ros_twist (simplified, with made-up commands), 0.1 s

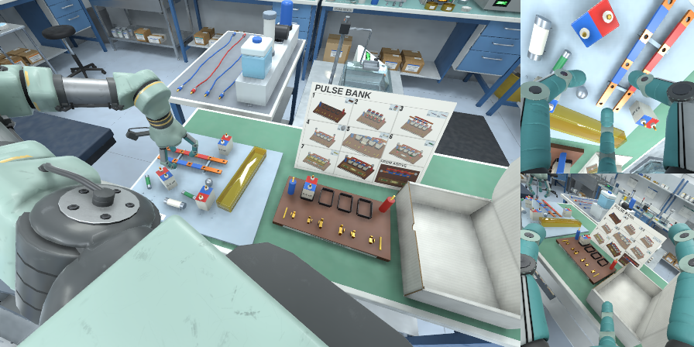R 279 -275 332, 52 84 -12, 84 -53 -11, 142, tips 0 -82 147, 71 41 147, -71 41 147. L 293 544 131, 9 10 -99, 14 98 11, 57, tips 0 36 147, 32 -18 147, -32 -18 147. Base. Head 39 51. Camera 82 48 630, 49 39 -78, 62 -78 0

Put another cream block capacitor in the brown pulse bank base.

right_twist: {linear: {x: 0.000, y: 0.000, z: 0.000}, angular: {x: 0.00, y: 0.00, z: 0.00}}
right_gripper: {position: 0.142}
right_thumb: {thumb_x: 0.000, thumb_y: 0.000, thumb_z: 0.000}
right_index: {index_x: 0.000, index_y: 0.000, index_z: 0.000}
right_middle: {middle_x: 0.000, middle_y: 0.000, middle_z: 0.000}
left_twist: {linear: {x: -0.133, y: 0.105, z: -0.041}, angular: {x: -0.22, y: 0.19, z: 0.03}}
left_gripper: {position: 0.057}
left_thumb: {thumb_x: 0.000, thumb_y: 0.000, thumb_z: 0.000}
left_index: {index_x: 0.000, index_y: 0.000, index_z: 0.000}
left_middle: {middle_x: 0.000, middle_y: 0.000, middle_z: 0.000}
cmd_vel: {linear: {x: 0.000, y: 0.000}, angular: {z: 0.00}}
head: {pan: 0.00, tilt: 0.00}
